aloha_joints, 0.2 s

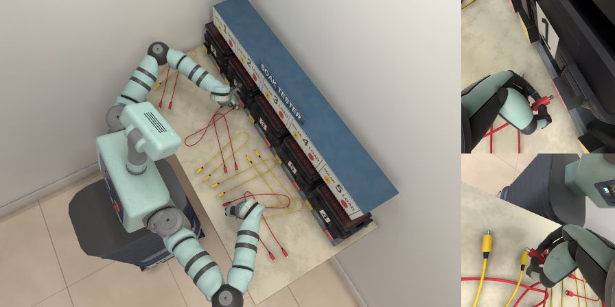R joints 112 108 -93 137 -80 82 54, 369 -276 53, 34 -1 -94, -74 62 -28, 1, tips 15 29 90, 15 48 91, 5 38 53. L joints 115 64 -92 107 -124 89 -28, 605 151 50, 44 -49 -75, 7 -82 57, 3, tips 16 -27 90, 16 -46 92, 6 -38 52. Torso joints 109. Base. Camera 207 -456 1265, 20 32 -93, 87 -49 2
[1.999, 1.114, -1.609, 1.860, -2.158, 1.551, -0.486, 0.03, 0.016, -0.027, 0.090, 0.016, -0.046, 0.092, 0.006, -0.038, 0.052, 1.948, 1.888, -1.627, 2.383, -1.396, 1.433, 0.946, 0.01, 0.015, 0.029, 0.090, 0.015, 0.048, 0.091, 0.005, 0.038, 0.053, 0.109, 0.000, 0.000, 0.000]

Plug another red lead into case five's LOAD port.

[1.995, 1.113, -1.610, 1.858, -2.158, 1.548, -0.486, 0.00, 0.017, -0.038, 0.085, 0.019, -0.035, 0.085, 0.006, -0.038, 0.052, 1.987, 1.869, -1.649, 2.374, -1.471, 1.458, 0.736, 0.00, 0.018, 0.051, 0.075, 0.021, 0.027, 0.075, 0.005, 0.037, 0.053, 0.110, 0.000, 0.000, 0.000]
